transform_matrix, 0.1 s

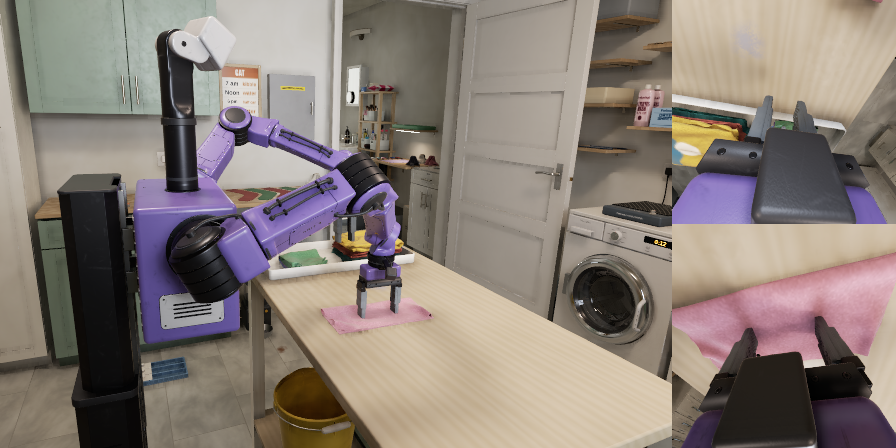R 514 19 854, 0 1 -100, 100 -1 0, 83. L 511 245 987, 0 -5 -100, -100 -4 0, 32. Base. Camera -8 -959 1357, 37 90 -24, 93 -37 2
right matrix: 0.008 1.000 0.001 0.514 1.000 -0.008 0.005 0.019 0.005 0.001 -1.000 0.854; gripper: 0.083
left matrix: 0.038 -0.999 0.003 0.511 -0.998 -0.038 -0.051 0.245 0.051 -0.002 -0.999 0.987; gripper: 0.032
base: 0.000 0.000 0.000

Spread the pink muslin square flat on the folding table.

right matrix: -0.001 1.000 0.001 0.514 1.000 0.001 0.004 0.019 0.004 0.001 -1.000 0.852
left matrix: 0.038 -0.999 0.003 0.511 -0.998 -0.038 -0.051 0.245 0.051 -0.001 -0.999 0.987
